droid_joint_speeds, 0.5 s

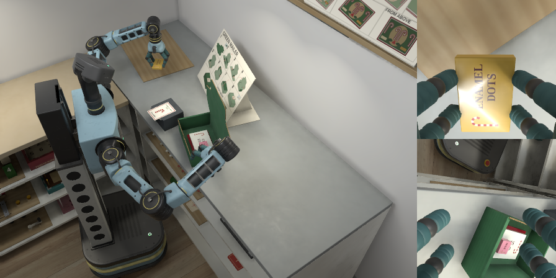R joints 95 72 -71 89 -50 115 96, 394 -317 163, -27 51 -82, -39 72 57, 63, tips 18 -39 131, 19 40 131, -19 40 131, -19 -40 131. L joints 123 86 -102 102 -83 109 -10, 398 450 106, 1 0 -100, 89 -46 0, 44, tips 19 29 130, 19 -32 131, -19 -31 131, -19 29 131. Torso joints 514. Base. Camera 124 -1299 1394, 20 65 -73, 95 -31 -2

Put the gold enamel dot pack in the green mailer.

[0.00, 0.00, 0.00, 0.00, 0.00, 0.00, 0.00, 0.43, 0.000, 0.000, 0.000, 0.000, 0.000, 0.000, 0.000, 0.000, 0.000, 0.000, 0.000, 0.000, 0.00, -0.63, -0.05, 0.15, 0.31, -0.27, 1.13, 0.74, 0.000, 0.000, 0.000, 0.000, 0.000, 0.000, 0.000, 0.000, 0.000, 0.000, 0.000, 0.000, 0.000, 0.000, 0.000, 0.000]
